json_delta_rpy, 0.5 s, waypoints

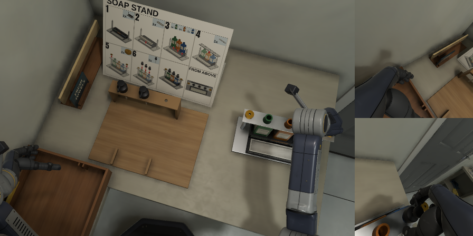R 531 -453 153, -1 0 -100, 52 -86 0, 47, tips 15 16 124, 24 78 126, 6 78 126, -10 40 65, -22 39 59. L 339 303 198, 36 -56 -75, -44 -81 39, 96, tips 15 12 123, 21 -106 124, 4 -106 125, -13 -107 122, -28 -104 102. Base. Camera 173 -94 1072, 35 5 -94, 11 -99 -1

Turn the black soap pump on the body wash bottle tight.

{"right": {"position": {"x": 1.2, "y": -0.1, "z": -0.3}, "rotation": {"roll": 0.4, "pitch": -0.2, "yaw": 61.7}, "thumb": {"thumb_x": 0.2, "thumb_y": -0.1, "thumb_z": 0.0}, "index": {"index_x": 0.0, "index_y": 0.1, "index_z": 0.0}, "middle": {"middle_x": 0.0, "middle_y": -0.3, "middle_z": 0.0}, "ring": {"ring_x": -0.1, "ring_y": 0.1, "ring_z": 0.5}, "little": {"little_x": 0.2, "little_y": 0.2, "little_z": 0.6}}, "left": {"position": {"x": 0.8, "y": 0.0, "z": -0.4}, "rotation": {"roll": 0.0, "pitch": 0.1, "yaw": 0.0}}}
